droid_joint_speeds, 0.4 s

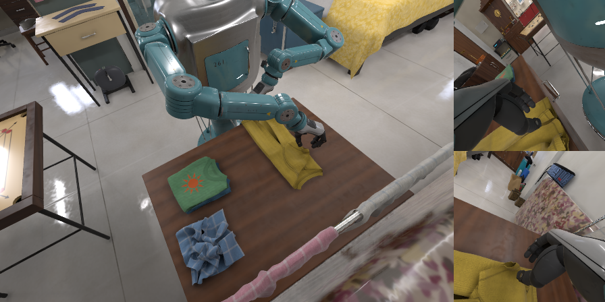R joints 101 10 -108 78 84 -36 14, 572 63 802, 0 0 -100, 52 86 0, 29, tips 15 25 124, 21 69 125, 4 69 125. L joints 61 37 -76 135 54 -66 4, 313 19 787, 0 0 -100, -7 100 0, 23, tips 15 -27 124, 21 -66 126, 4 -66 126. Torso joints 203. Base. Camera 859 -356 1430, -55 21 -81, 51 85 -12

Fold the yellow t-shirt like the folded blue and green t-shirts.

[0.02, 0.05, -0.01, 0.04, -0.06, 0.00, 0.10, 0.68, 0.000, -0.003, 0.000, 0.000, 0.000, 0.000, 0.000, 0.000, 0.000, 0.01, 0.05, 0.04, 0.03, 0.02, -0.01, 0.04, 0.75, 0.000, 0.000, 0.000, 0.000, -0.003, 0.000, 0.000, -0.002, 0.000, 0.000, 0.000, 0.000, 0.000]
